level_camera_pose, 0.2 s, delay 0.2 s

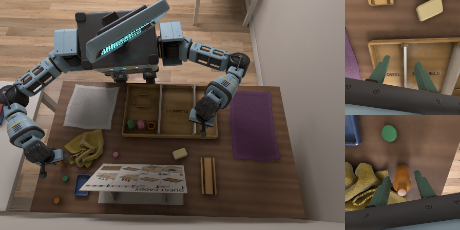R -555 1109 214, 0 100 1, -97 0 -24, 50. L 142 994 369, -1 100 1, -96 -1 28, 52. Base. Camera 1157, 1 92 39, 100 -1 0
R361777304500600501403500476050 L535749342499600501404499528052 B500500500

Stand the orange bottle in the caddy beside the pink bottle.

R361777304500600501403500476011
